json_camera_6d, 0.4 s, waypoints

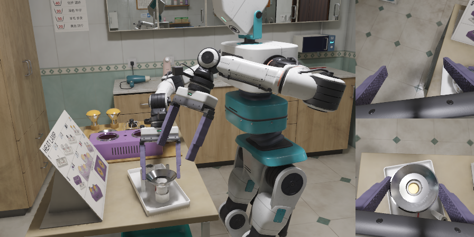R -56 195 1147, 4 98 -18, -100 4 0, 106. L -6 82 922, -37 93 -1, -58 -22 78, 128. Base. Camera 625, -4 -95 -30
{"right": {"position": [-0.056, 0.195, 1.147], "rotation": [-0.004, -0.178, -0.984, -0.999, 0.040, -0.003], "gripper": 0.106}, "left": {"position": [-0.006, 0.082, 0.922], "rotation": [-0.726, -0.299, -0.619, -0.578, -0.222, 0.785], "gripper": 0.128}, "base": [0.000, 0.000, 0.000]}

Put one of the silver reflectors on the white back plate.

{"right": {"position": [-0.055, 0.217, 1.155], "rotation": [-0.004, -0.179, -0.984, -0.999, 0.039, -0.003], "gripper": 0.102}, "left": {"position": [-0.006, 0.082, 0.922], "rotation": [-0.726, -0.299, -0.619, -0.578, -0.222, 0.785], "gripper": 0.128}, "base": [0.000, 0.000, 0.000]}
